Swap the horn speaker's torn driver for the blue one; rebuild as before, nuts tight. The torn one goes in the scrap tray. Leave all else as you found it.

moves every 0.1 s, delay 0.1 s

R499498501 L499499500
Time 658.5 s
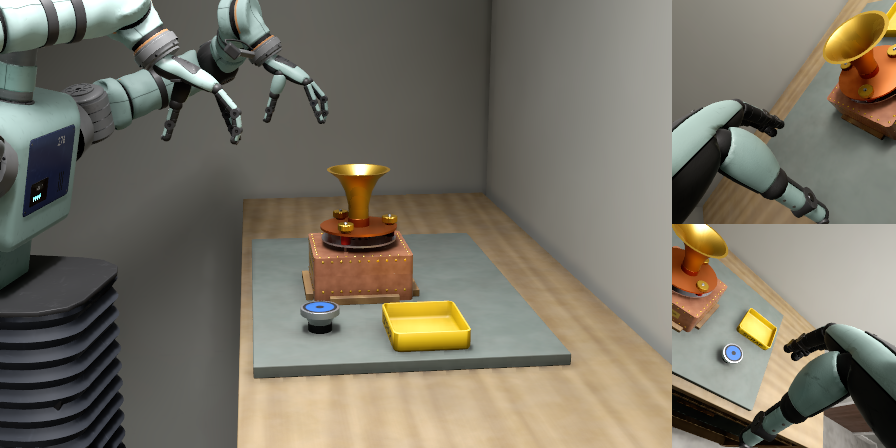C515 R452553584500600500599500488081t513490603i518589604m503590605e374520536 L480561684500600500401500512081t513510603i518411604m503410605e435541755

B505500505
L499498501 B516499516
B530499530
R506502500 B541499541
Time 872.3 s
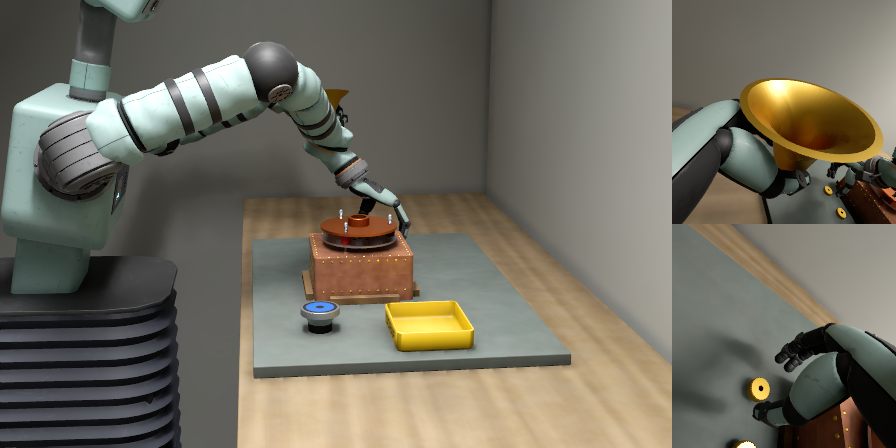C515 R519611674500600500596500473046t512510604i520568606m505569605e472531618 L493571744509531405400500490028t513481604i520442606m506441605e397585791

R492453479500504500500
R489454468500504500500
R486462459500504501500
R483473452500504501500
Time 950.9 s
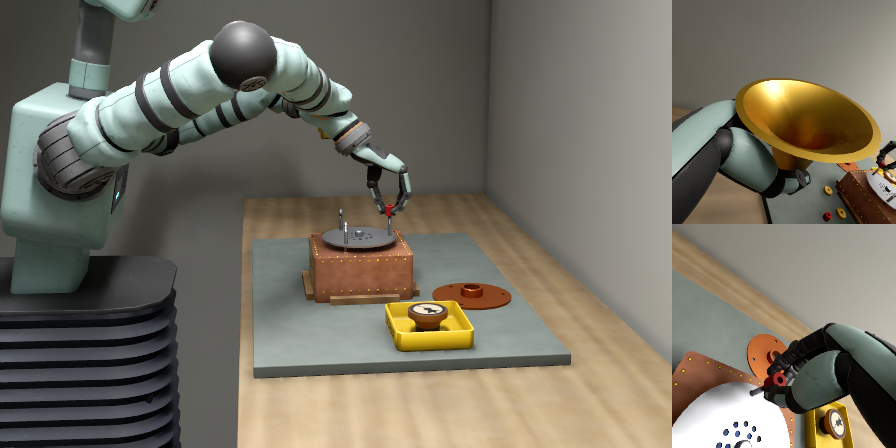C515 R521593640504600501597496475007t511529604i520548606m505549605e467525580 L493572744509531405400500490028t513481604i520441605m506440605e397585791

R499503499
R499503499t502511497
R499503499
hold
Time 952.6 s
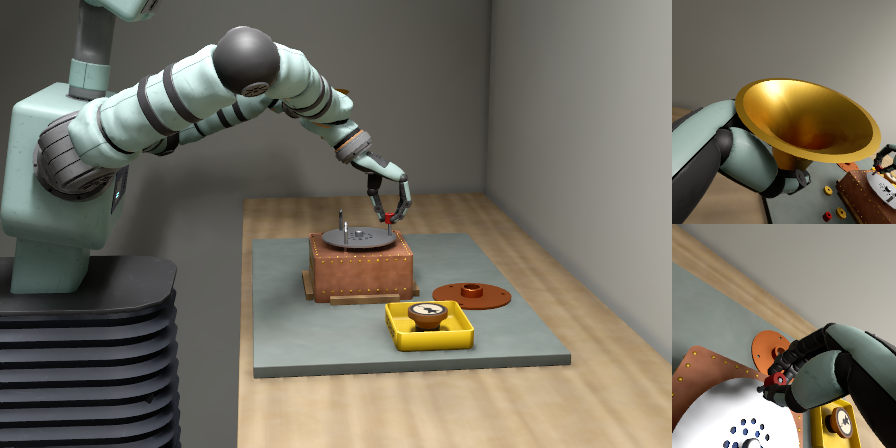C515 R521596640503600502597497475007t513529604i520549605m505549605e468527580 L493571744509531405400500490028t513481604i520441605m506440605e397585791

R499500499
R498501499
R498501500
hold
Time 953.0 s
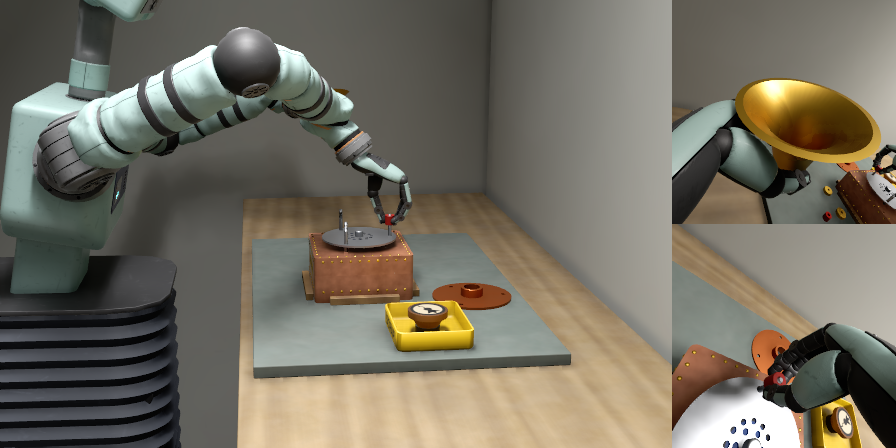C515 R521597640503600502597497475008t513529605i520549605m506549605e468527580 L493571744509531405400500490028t513481604i520441605m506440605e397585791

hold
hold
R499504500501500500500
R498509500
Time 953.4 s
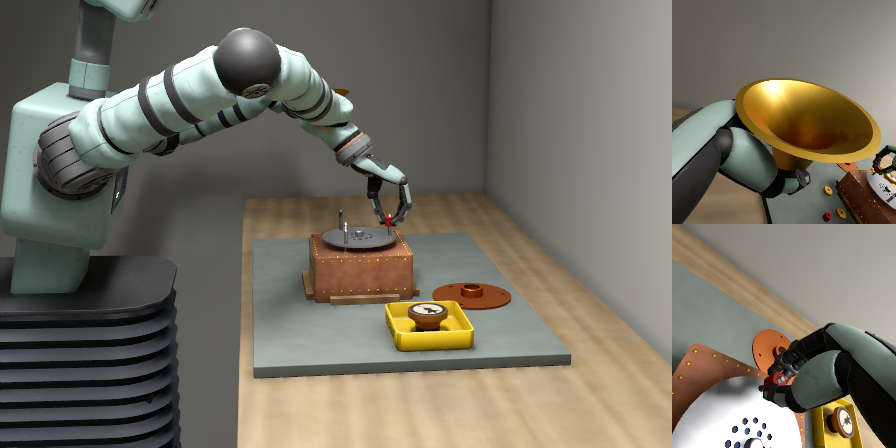C515 R521598640503600502597497475008t512529604i520549605m506550605e469528580 L493571744509531405400500490028t513481604i520441605m506440605e397585791

R498509499501500500500
R499506500t501508498i499494498m499496499
R499502500501499499500t500503499i500498499m500499499
Rt500499500i500501500m500501500
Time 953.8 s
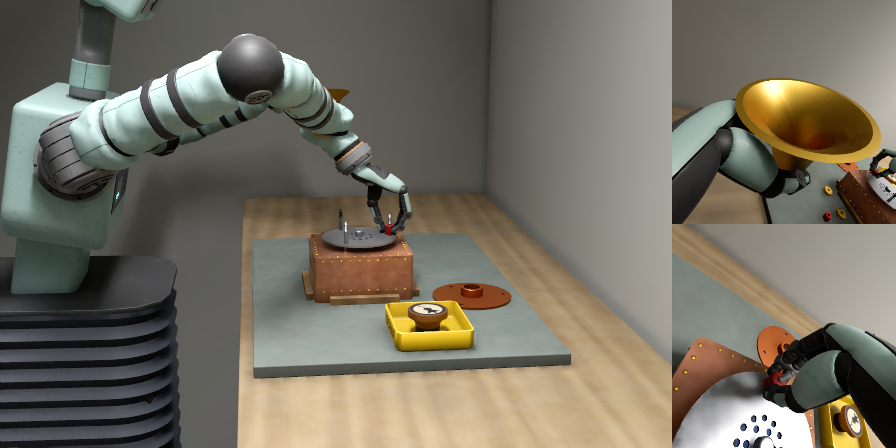C515 R521601640503600503597497475008t512529604i520549605m506550606e470530580 L493571744509531405400500490028t513481604i520441605m506440605e397585791

R498499499500500500500t501498500i500502500
R499499499t501498500i499502500m500502500
Rt501497500i500502500m500502500
Rt500495500i500506500m500506500
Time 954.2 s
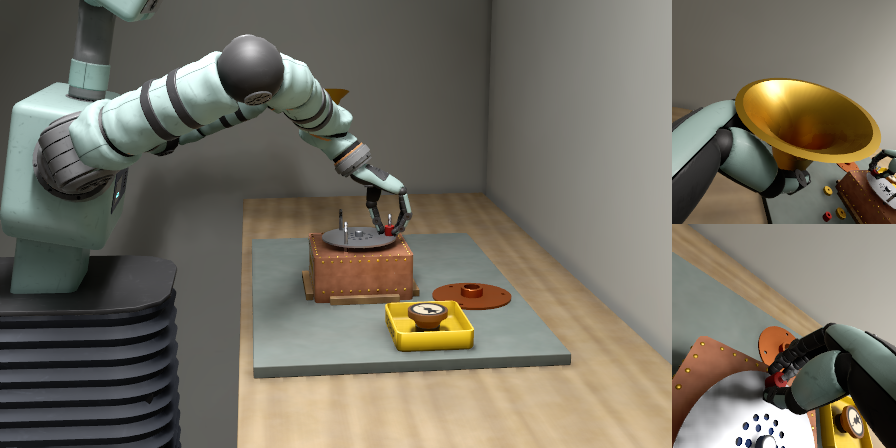C515 R521602641504600503597497475013t512527604i520551605m506552606e470530580 L493572744509531405400500490028t513481604i520441605m506440605e397585791

Rt500493500i500508500m500508500
Ri500506500m500506500
hold
Rt501499500
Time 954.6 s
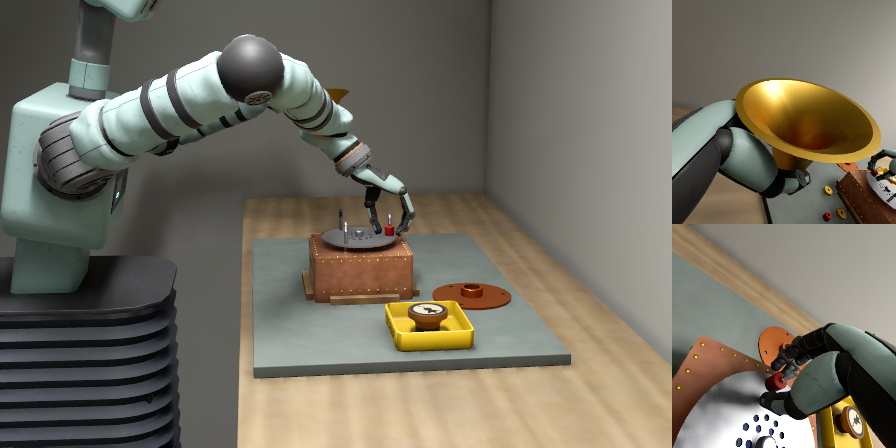C515 R521601640504600503597497475026t512520605i520559605m506559606e470530580 L493571744509531405400500490028t513481604i520441605m506440605e397585791

R499497499
R499491499m500499500
R499484499
R498480499
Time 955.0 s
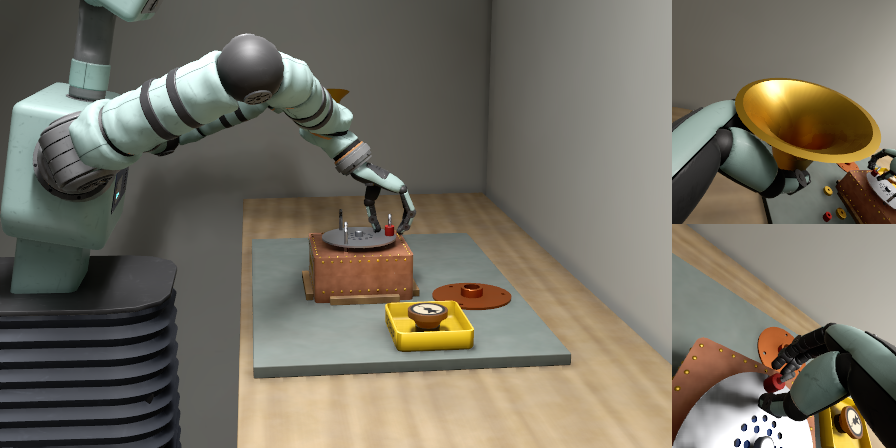C515 R521599640504600503597497475027t513520605i520559605m506559606e469528580 L493571744509531405400500490028t513481604i520441605m506440605e397585791

R498480500
R497481503
R496482508
R492487519
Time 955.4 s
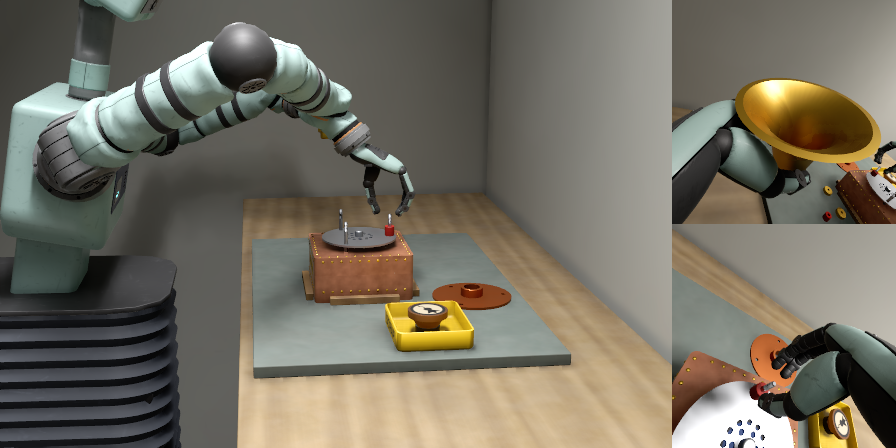C515 R520591642504600504597497475027t513520605i520559605m506559606e467524580 L493571744509531405400500490028t513481604i520441605m506440605e397585791

R487493530
R483499540499500501500
R482504547
R481511549499500501500
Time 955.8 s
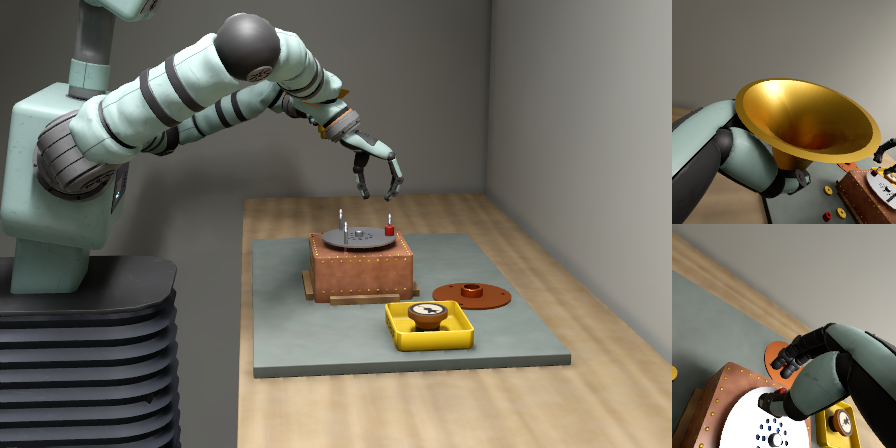C515 R514590657503600502597498475027t513520605i520559605m506559606e469523596 L493571744509531405400500490028t513481604i520441605m506440605e397585791

R480518548
R481526544500500501500
R484531539500500501500
R488534529
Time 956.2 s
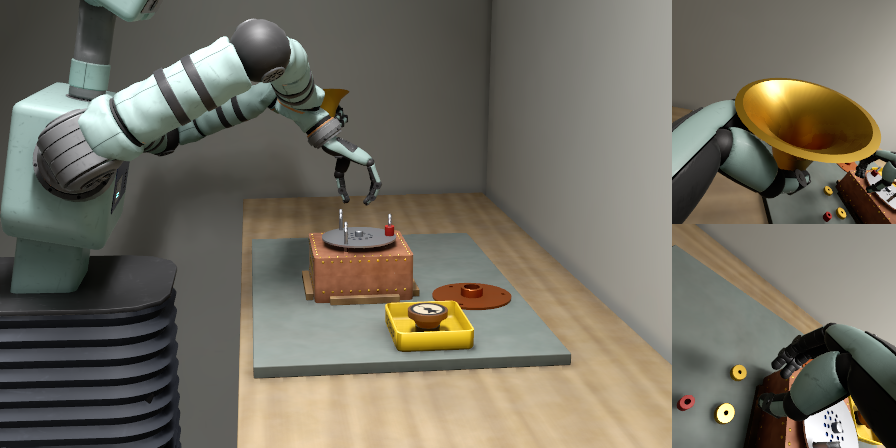C515 R506600678501600501597499475027t513520605i520559605m506559606e471529616 L493572744509531405400500490028t513481604i520441605m506440605e397585791

R492534518500499501500
R495528509
R497521503
R498511500
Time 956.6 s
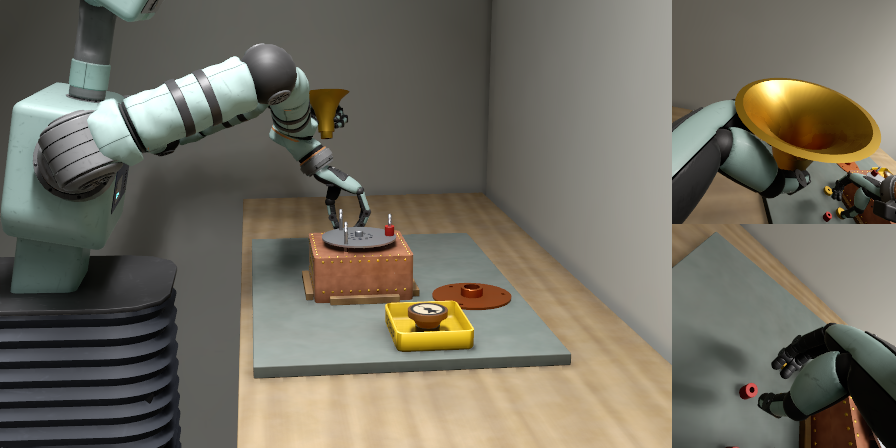C515 R503614685500600500597500475027t513520605i520559605m506559606e472537624 L493572744509531405400500490028t513481604i520441605m506440605e397585791

hold
hold
R500505498
R501512497500501500500
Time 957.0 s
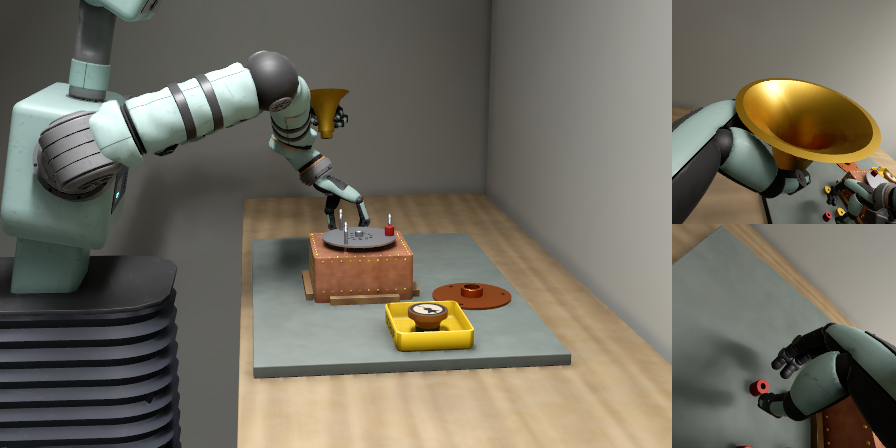C515 R503616686500600500597500476027t513520605i520559605m506559606e473539624 L493571744509531405400500490028t513481604i520441605m506440605e397585791

R501513497
R500510499
R499508499
R498505498t500503500i500497500m500496500
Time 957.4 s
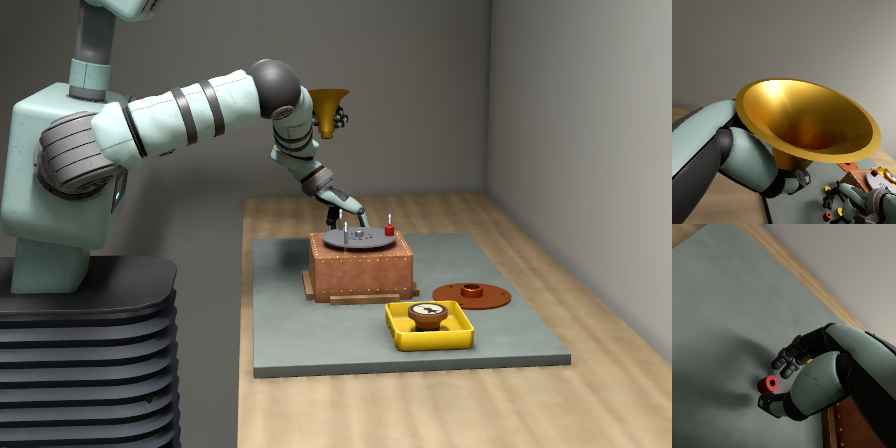C515 R503622685500600500597500475027t513520605i520559605m506559606e473542625 L493572744509531405400500490028t513481604i520441605m506440605e397585791

R499502498t500505500i500495500m500494500
Rt500505500i500495500m500494500
R499498499t500505500i500494500m500494500
Rt500504500i500494500m500494500
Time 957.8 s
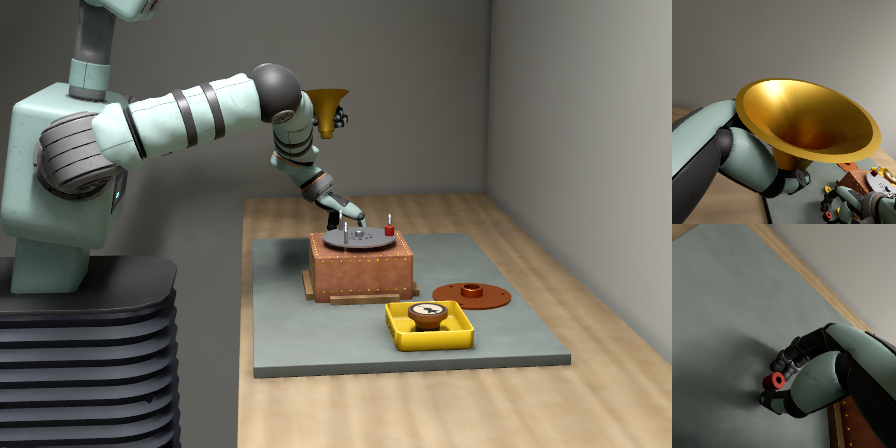C515 R503623685500600500597500475017t513524605i520554605m506553606e473543625 L493571744509531405400500490028t513481604i520441605m506440605e397585791

Rt500504500i500494500m500494500
Rt500505500i500494500m500494500
Rt500502499i499498499m499498499
Rt500506498i499497499m499497498
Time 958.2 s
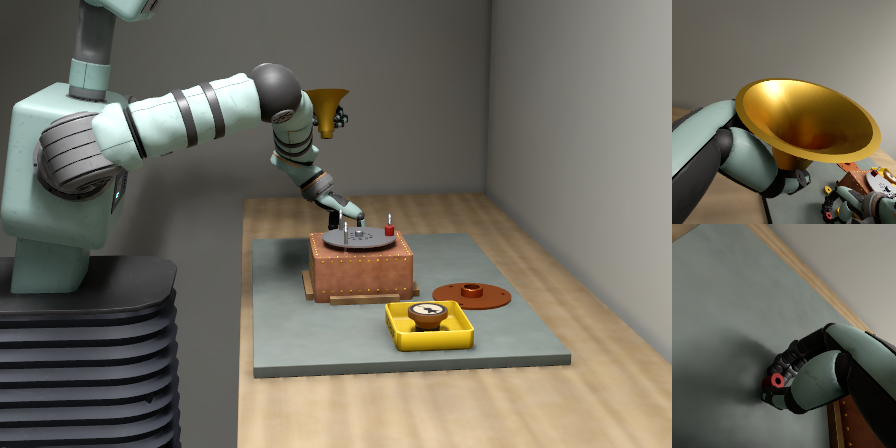C515 R503623685500600500597500475010t513526605i521549606m506548606e473543625 L493571744509531405400500490028t513481604i520441605m506440605e397585791

Rt501511496i499496498m499496497
Rt501512496i499495498
Rt501512497i499494498m500495498
hold
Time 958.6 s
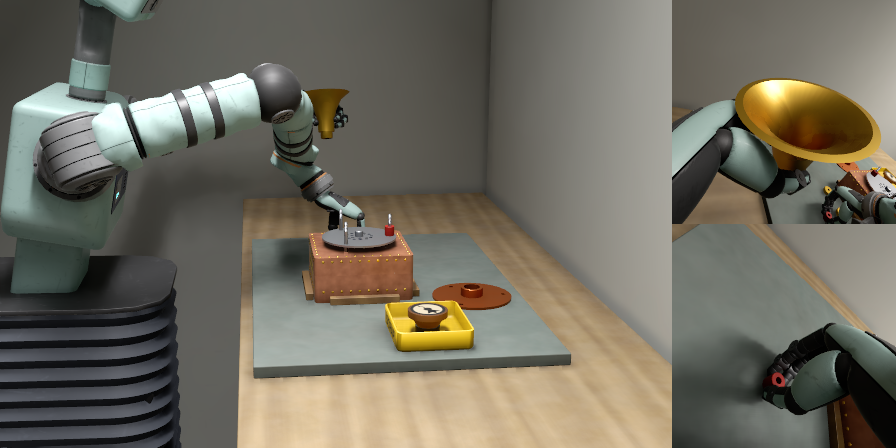C515 R503623685500600500597500475008t513528604i520549605m505548605e473543625 L493571744509531405400500490028t513481604i520441605m506440605e397585791

hold
hold
R499495499
R499491499
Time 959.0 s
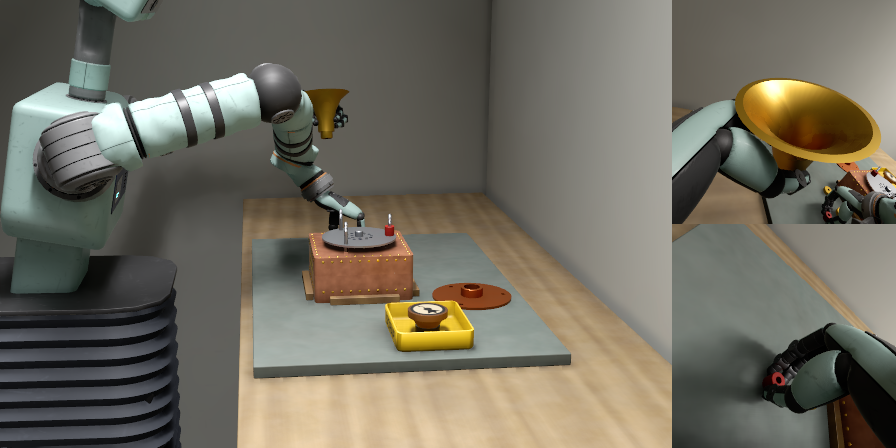C515 R503623685500600500597500475008t513528605i521549606m505548606e473542625 L493571744509531405400500490028t513481604i520441605m506440605e397585791

R499486498e500496496
R499482497
R498474494500500499500
R498467489
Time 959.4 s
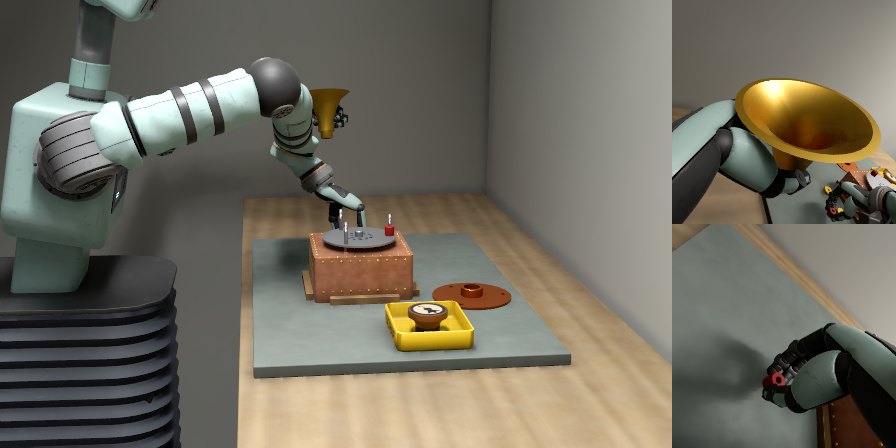C515 R503617684500600500597500475008t513528605i521549606m505548606e473538622 L493571744509531405400500490028t513481604i520441605m506440605e397585791

R497460480
R496457471500500499500
R495458462
R494463456
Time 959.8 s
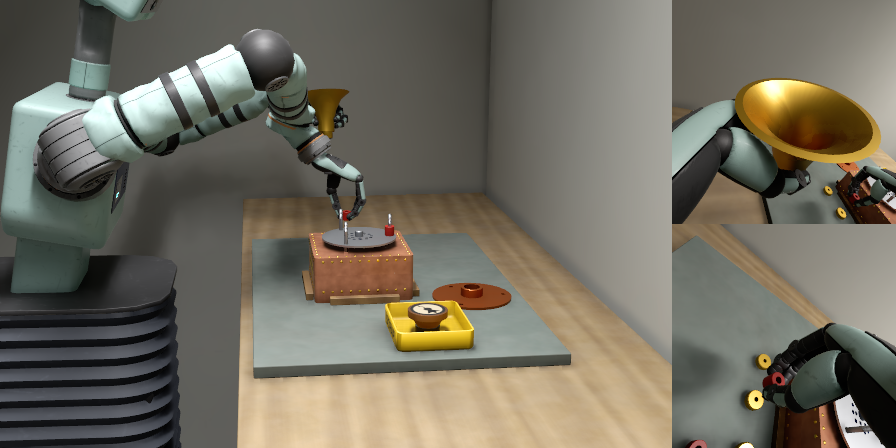C515 R502600675502600501597498475008t513528605i521549606m505548606e470524609 L493571744509531405400500490028t513481604i520441605m506440605e397585791

R495471455500500500500
R495479458500500499500
R496488465
R496496472
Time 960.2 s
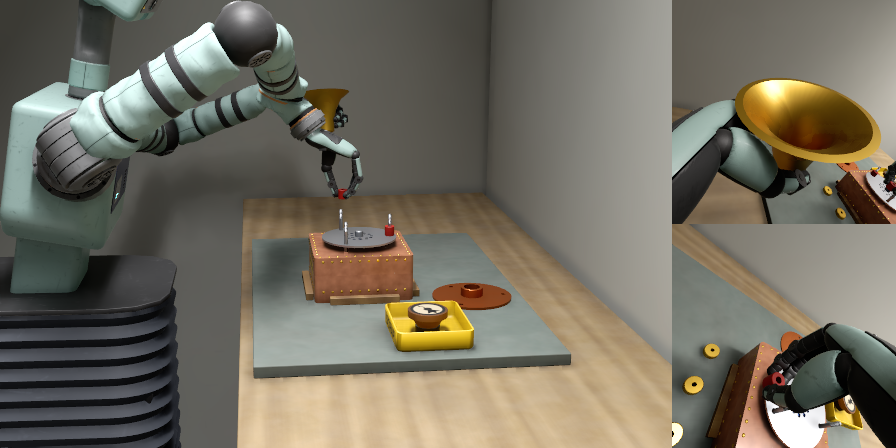C515 R501588656503600502597497475008t513528605i521549606m505548606e465517591 L493571744509531405400500490028t513481604i520441605m506440605e397585791

R497504481
R499509489
R499506495
R499501498
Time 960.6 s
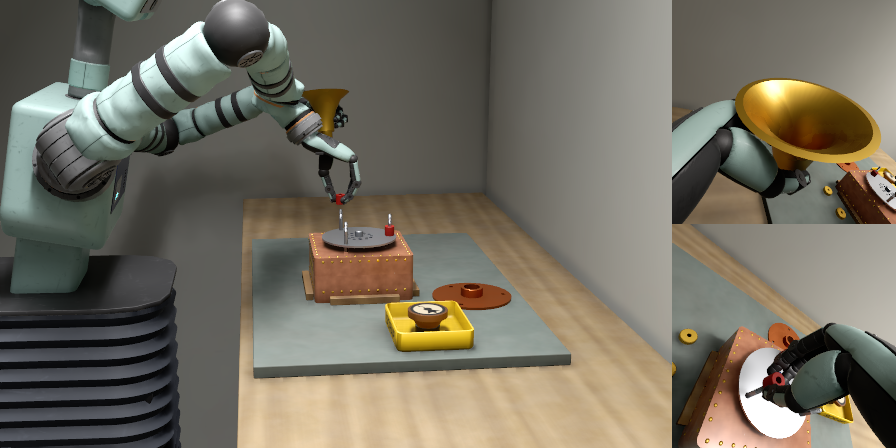C515 R500591649503600501597497475008t513528605i521549606m505548606e465518586 L493572744509531405400500490028t513481604i520441605m506440605e397585791

hold
hold
R498499499500500499500
hold
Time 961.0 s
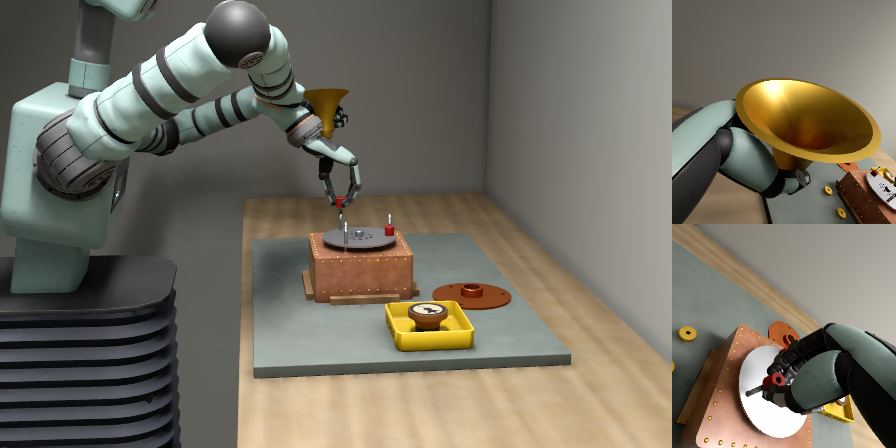C515 R500591649504600501597497475008t513528605i521549606m505548606e465518587 L493571744509531405400500490028t513481604i520441605m506440605e397585791

R498501499501500499500
R498502499
R499503499 Lt502488497m499507498
R499503499
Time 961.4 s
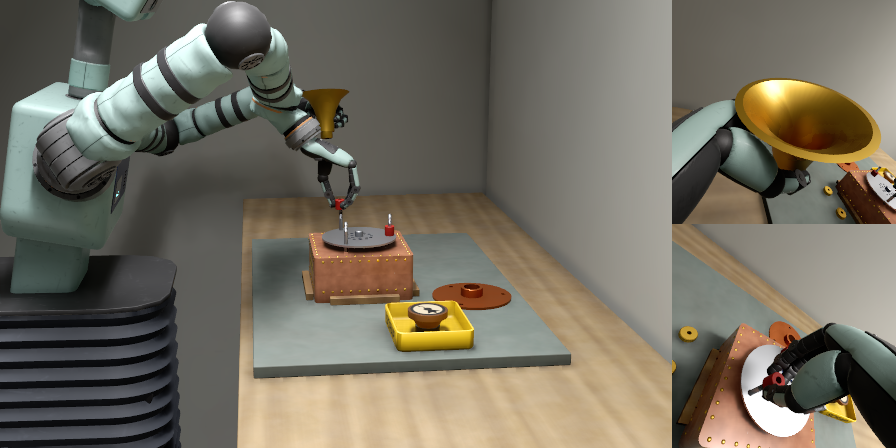C515 R500592649504600502597496475008t513528605i521549606m505548606e465519587 L493571744509531405400500490028t513481604i520441605m505440605e397585791

R499504499
R499504499
R499503499e504506500
R499502499e504506500
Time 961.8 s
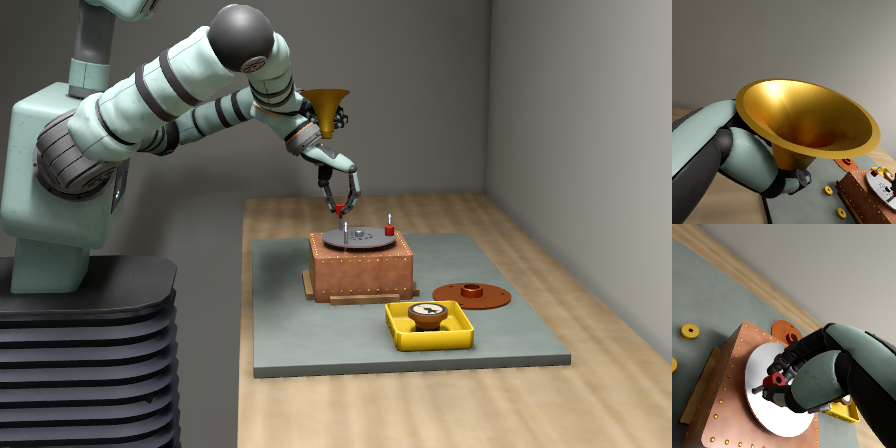C515 R500595649504600501597496475008t513529605i521549606m505548606e466520587 L493571744509531405400500490028t514481604i520441605m505440605e397585791

R499501499
hold
hold
Rt500510496i498493497
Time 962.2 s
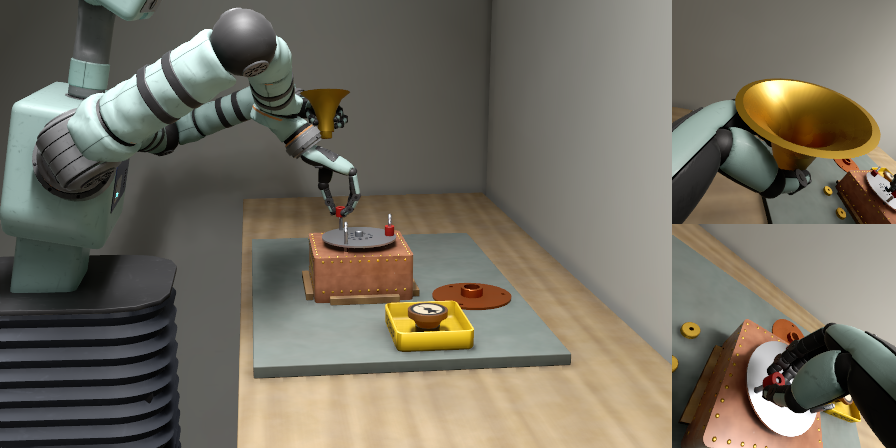C515 R500595649504600502597496475008t513529605i521549606m505548606e467521587 L493571744509531405400500490028t514481604i520441605m505440605e397585791

hold
hold
R498499500501500500500
R498500499
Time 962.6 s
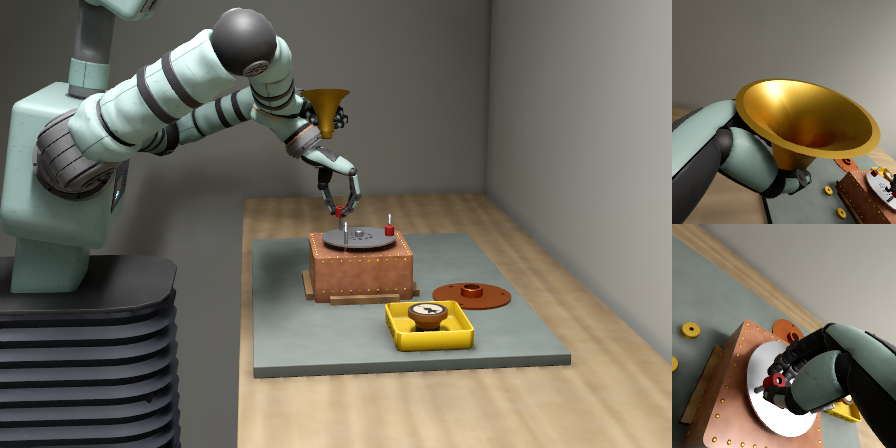C515 R500595650504600502597496475008t512528604i520549605m505548606e467521587 L493571744509531405400500490028t514481604i520441605m505440605e397585791

hold
R499500499 Lt500487497m500506498
hold
R499500498
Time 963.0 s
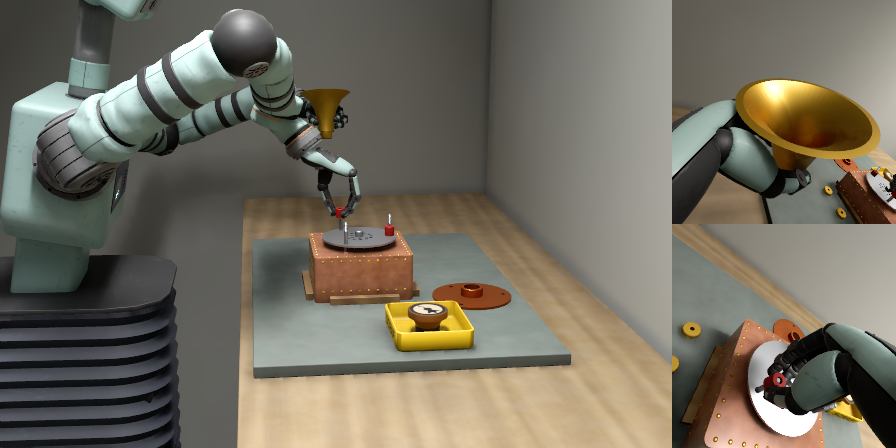C515 R500596649504600502597496475008t512528604i520549605m505548606e467521587 L493571744509531405400500490028t513481604i520441605m505440605e397585791

hold
R500500498
hold
R499500499
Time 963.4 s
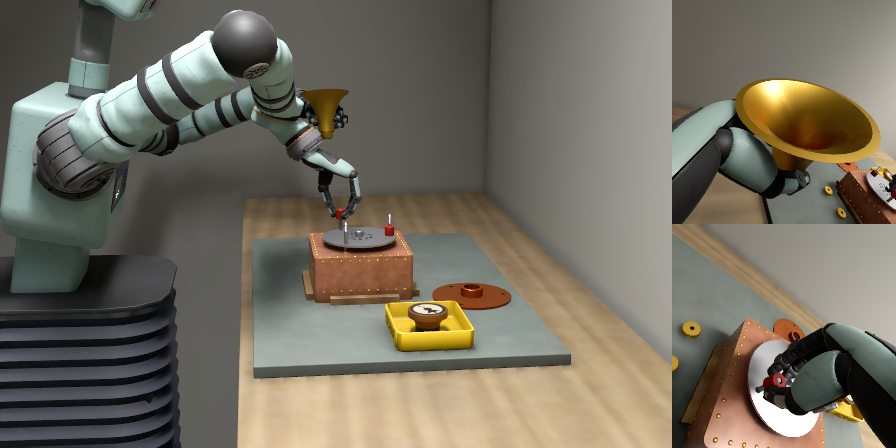C515 R500596649504600502597496475008t512528604i520549605m505548606e467522586 L493571744509531405400500490028t513481604i520441605m505440605e397585791

R498501500
hold
hold
hold
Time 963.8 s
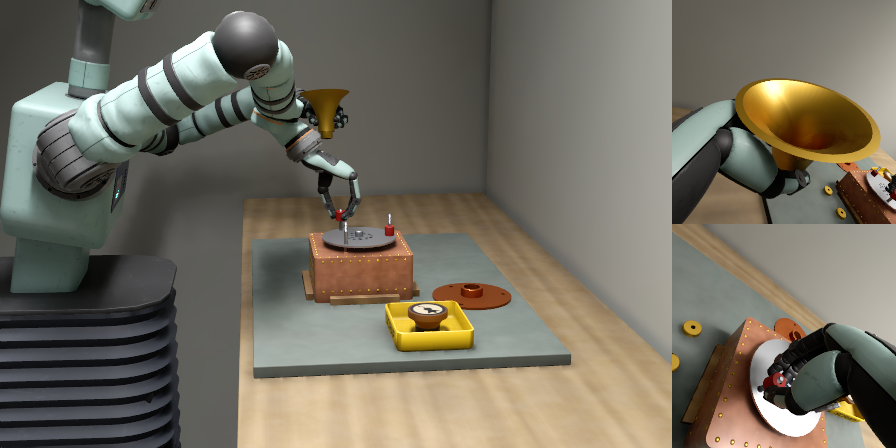C515 R500597649504600502597496475008t512528604i520548605m505548606e467522587 L493571744509531405400500490028t513481604i520441605m505440605e397585791

hold
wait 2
R498499500t502510497m500494497
hold
hold
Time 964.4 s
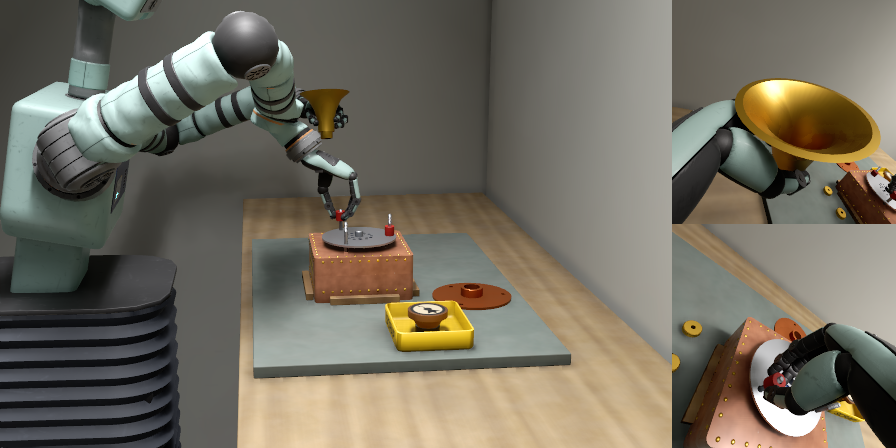C515 R500597649504600502597496475008t512528604i520549605m506548606e467522587 L493571744509531405400500490028t513481604i520441605m505440605e397585791

hold
R498504500500500501500
R498509500
R498509501
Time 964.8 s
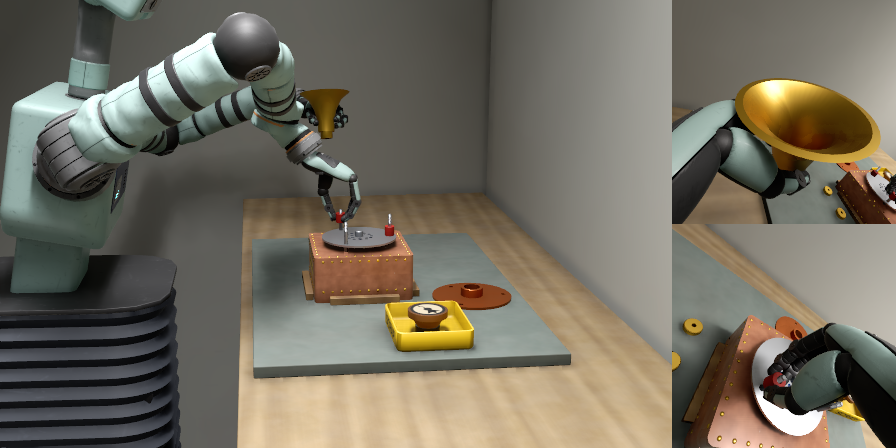C515 R500599649503600502597497474008t512528604i520549605m506548606e468523587 L493571744509531405400500490028t513481604i520441605m505440605e397585791

R498506501t502508498i499495499m499495498
Rt501503499i500498499m500498499
R498500500500499500500t500499500i500501500m501500500
Rt500498500m500501500
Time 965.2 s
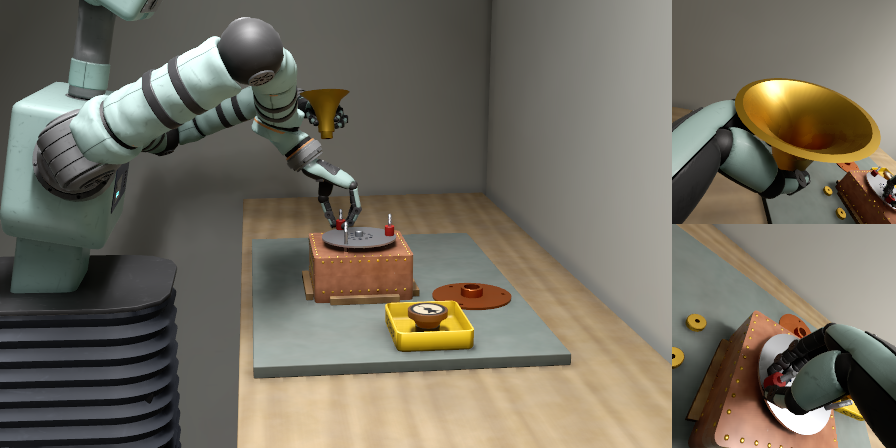C515 R500601650503600502597497475009t512528604i521550605m506550606e469524588 L493571744509531405400500490028t513481604i520441605m505440605e397585791

R498499499500500500500t500498500i500502500m500501500
Rt500497500i500502500m500502500
R499499499t500494500i500506500m500506499
Rt501493500i499508499m500510498
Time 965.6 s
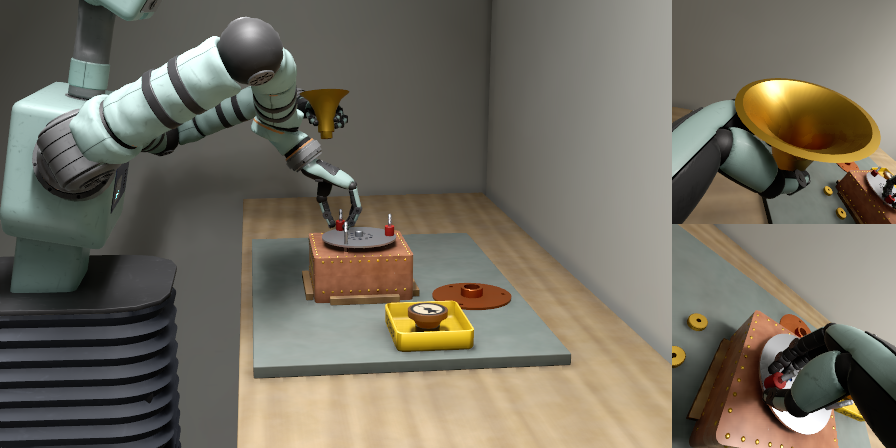C515 R500601650503600502597497475016t512524604i521553605m506553606e469524588 L493572744509531405400500490028t513481604i520441605m505440605e397585791

Rt501495501i499506500
Rm500504500
Rt500499500m500500501
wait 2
R499490499
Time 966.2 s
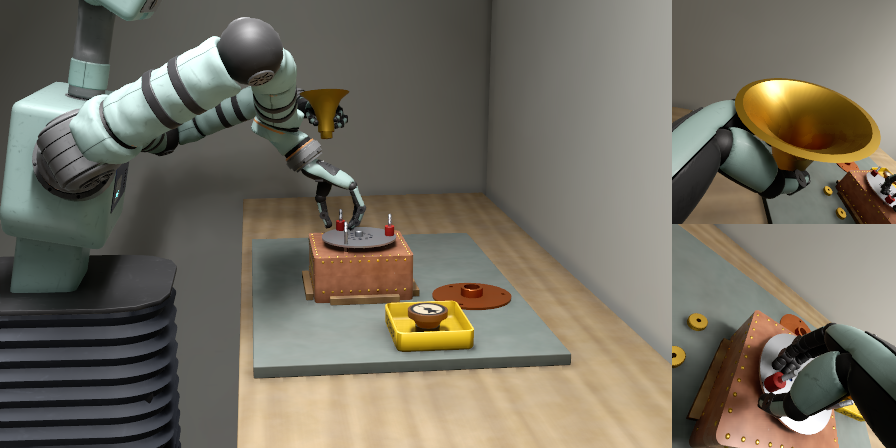C515 R500601650503600502597497475028t513520604i520559605m506560606e469524588 L493571744509531405400500490028t513481604i520441605m505440605e397585791

R499482499
R499480499
R498479500
R498479502
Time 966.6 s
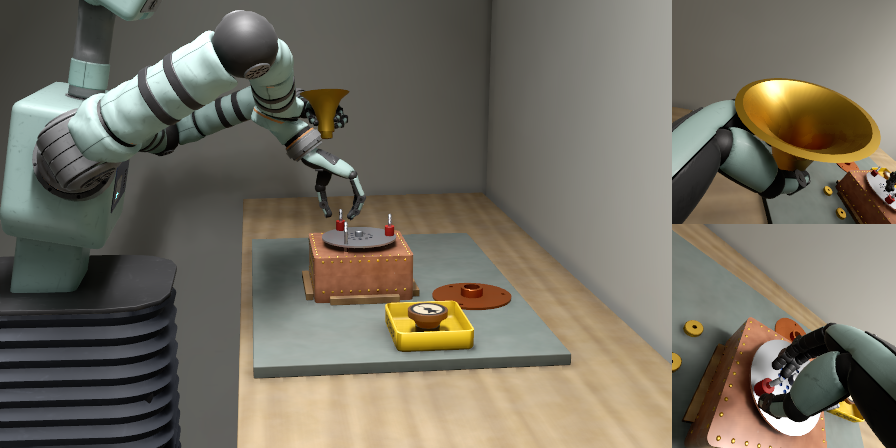C515 R500595650503600502597497475028t513519604i520559605m506560606e466520587 L493571744509531405400500490028t513481604i520441605m505440605e397585791

R497480506
R493488515499500501500
R490497526
R487510535500500501500
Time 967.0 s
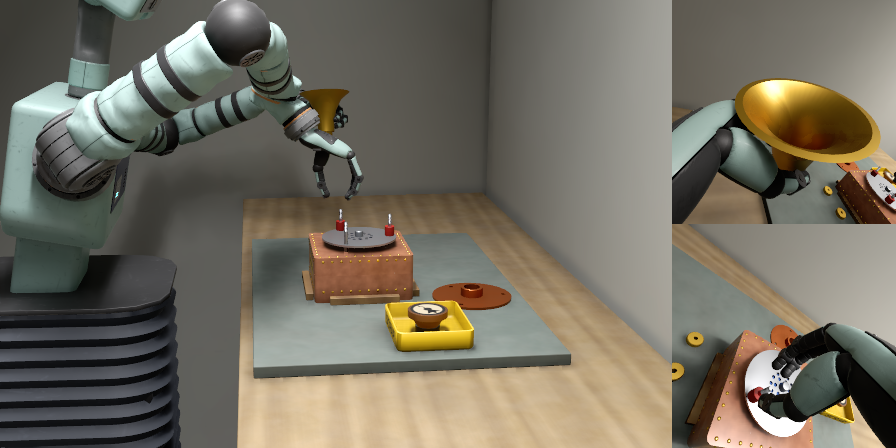C515 R498588655503600501597498475028t513519604i520559605m506560606e465517593 L493571744509531405400500490028t513481604i520441605m505440605e397585791

R485521540
R485530542500500501500
R485534541
R486535534
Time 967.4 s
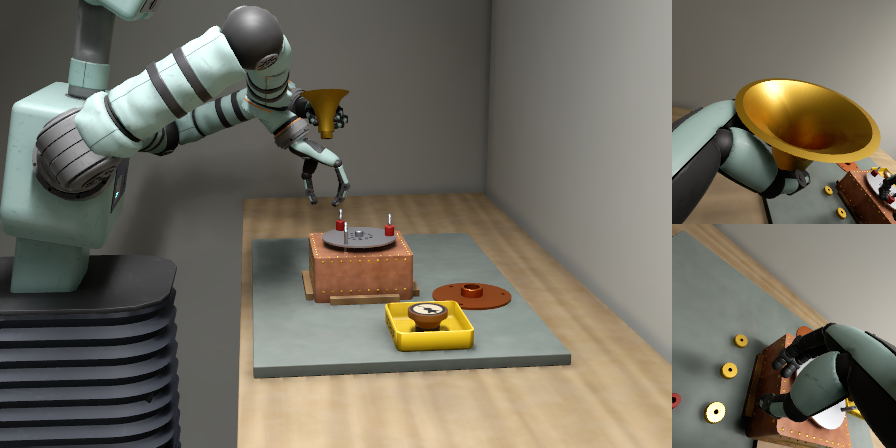C515 R492599673501600500597499475028t513519604i520559605m506560606e469524614 L493572744509531405400500490028t513481604i520441605m505440605e397585791

R489533525500500501500
R493528516
R496521508
R498511502
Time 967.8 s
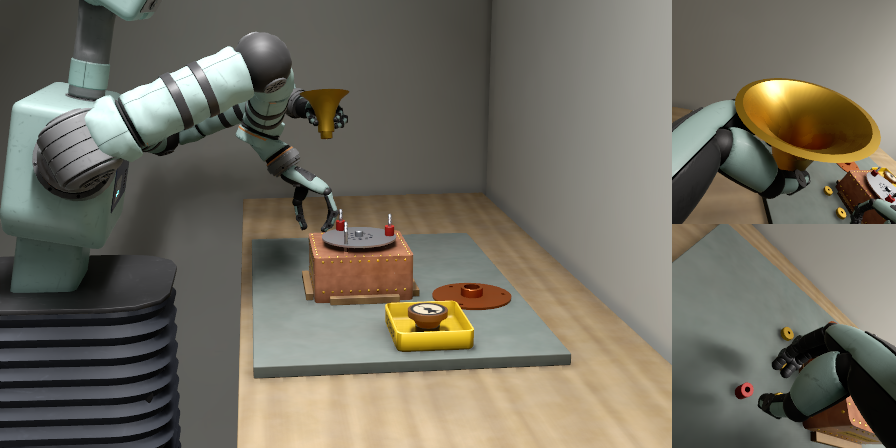C515 R488613684500600499597500475028t513519604i520559605m506560606e470533625 L493572744509531405400500490028t513481604i520441605m505440605e397585791

R499503500
hold
hold
R499505498
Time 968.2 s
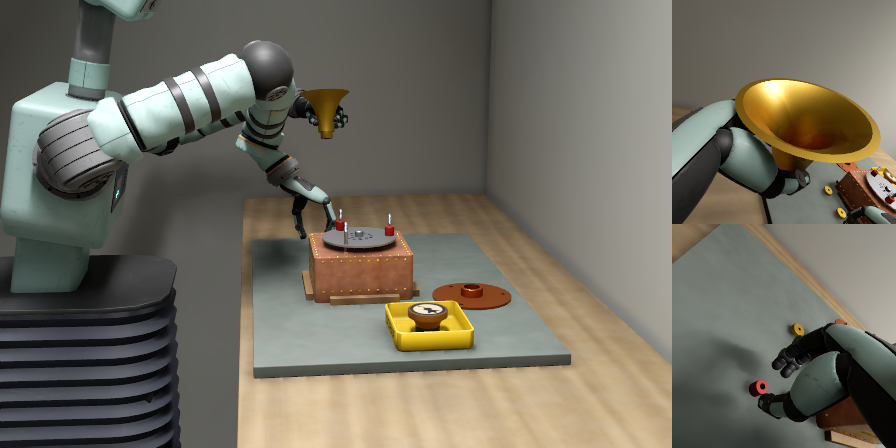C515 R488616684500600500597500475028t513519604i520559605m506560606e470534626 L493571744509531405400500490028t513481604i520441605m505440605e397585791

R500511498
R500512499
R500511498
R499508498
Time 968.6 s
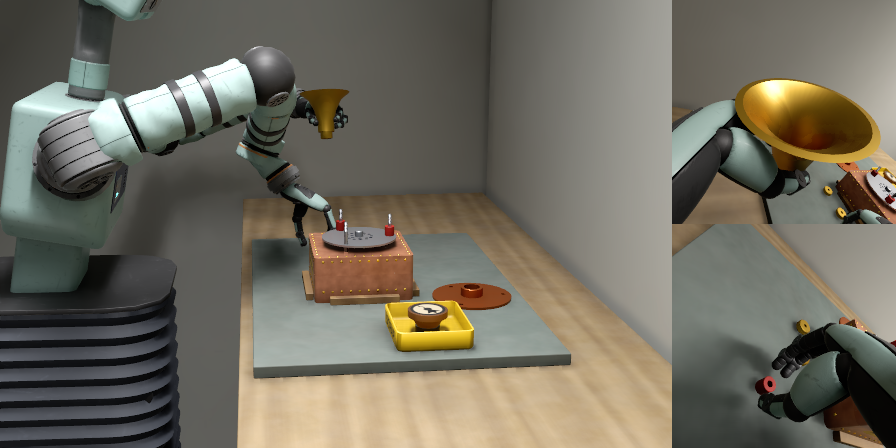C515 R488621684500600500597500475028t513519604i520559605m506560606e471538627 L493572744509531405400500490028t513481604i520441605m505440605e397585791

R499505499t500502500i500497500m500496500
Rt500504500i500495500m500494500
Rt500504500i500495500m500494500 Lt501488497i499507498
Rt500504501i500495500m500494500
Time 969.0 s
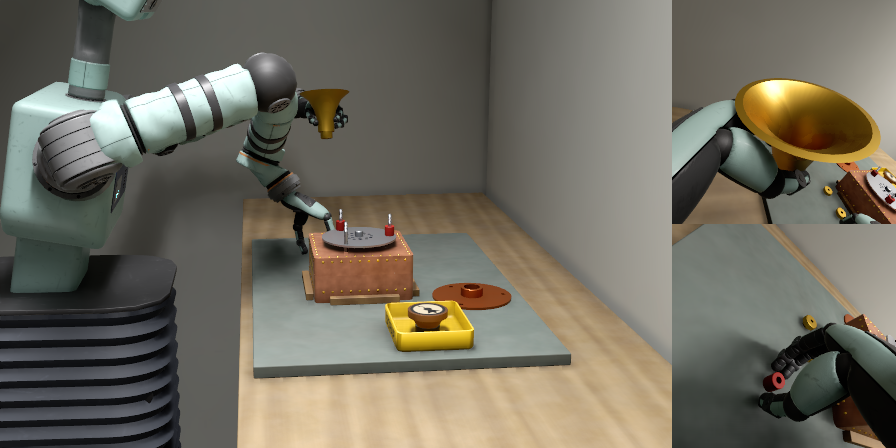C515 R488623684500600500597500475021t513522604i520556605m506556606e472539627 L493571744509531405400500490028t513481604i520441605m505440605e397585791

Rt500504501i500495500m500494500
Rt500504500i500495500m500494500
Rt500506500i500494500m499494500
Ri500494500m499494500
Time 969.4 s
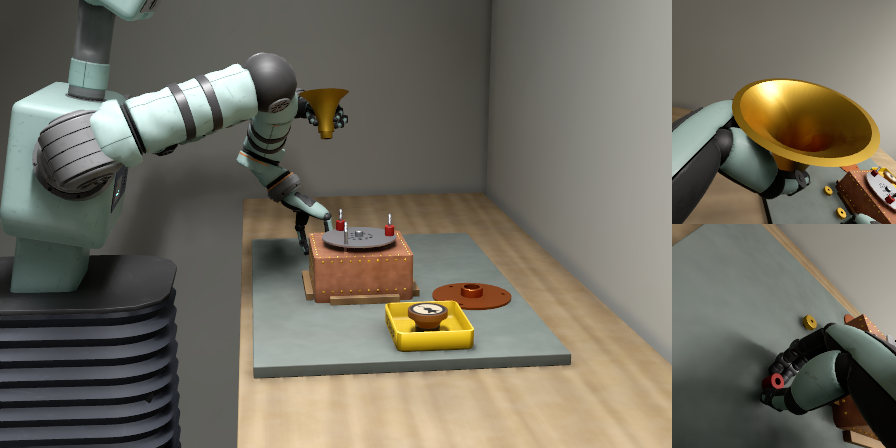C515 R488623684500600500597500475012t513526605i520550606m506549606e472539627 L493571744509531405400500490028t512481604i520442605m505440605e397585791

Rt500504499i500498499m500498499
Rt501508497i499497498m500497497
Rt501512496i499496498m500496497
Rt501513496i499495498m499495497
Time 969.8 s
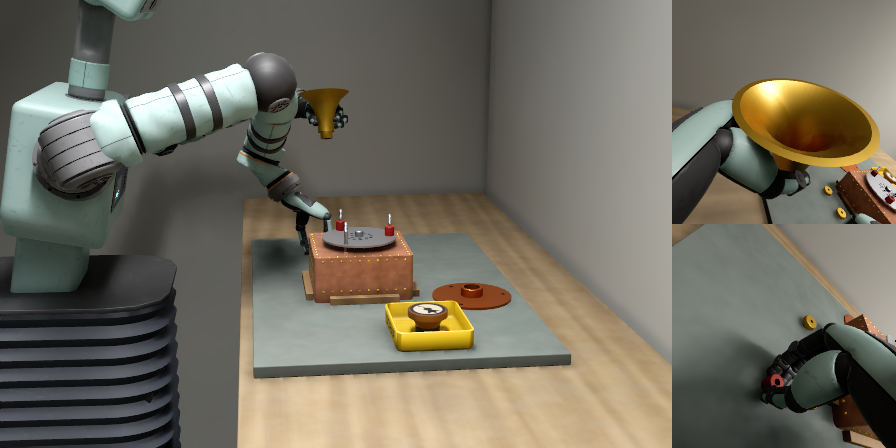C515 R488623684500600500597500475009t513527605i520549605m505547605e472539627 L493571744509531405400500490028t512481604i520442605m505440605e397585791

Rt501511496
hold
hold
R499495499
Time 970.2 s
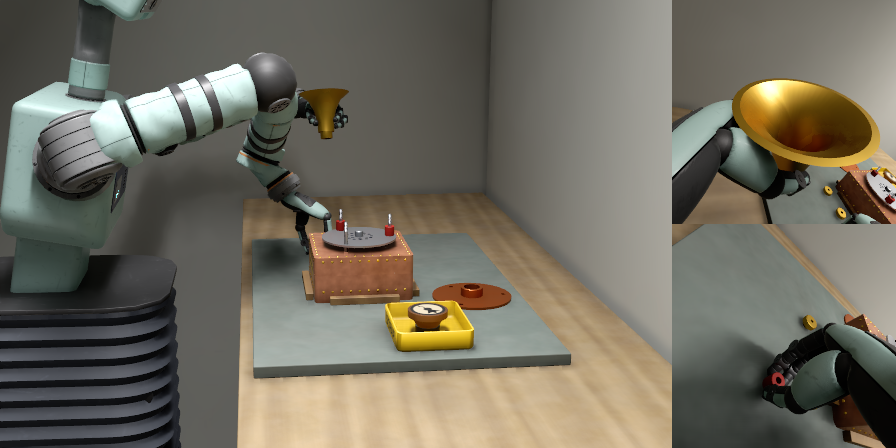C515 R488623684500600500597500475007t513528604i520549605m505547605e472539627 L493571744509531405400500490028t512481604i520442605m505440605e397585791

R499490499e501499497
R499485498
R500479496
R501469492
